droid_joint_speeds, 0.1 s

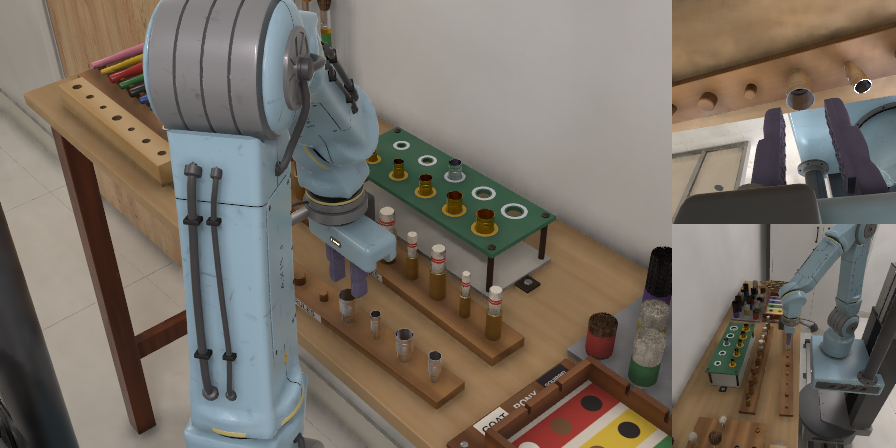R joints -34 2 3 133 -14 52 24, 306 188 74, 0 0 -100, 0 -100 0, 28. Torso joints 404. Base. Camera -193 -477 765, 48 64 -60, 78 -63 -5

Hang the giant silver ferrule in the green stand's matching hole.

[0.00, 0.13, 0.01, 0.13, 0.07, -0.30, 0.10, 0.61, -0.001, 0.000, 0.000, 0.00]
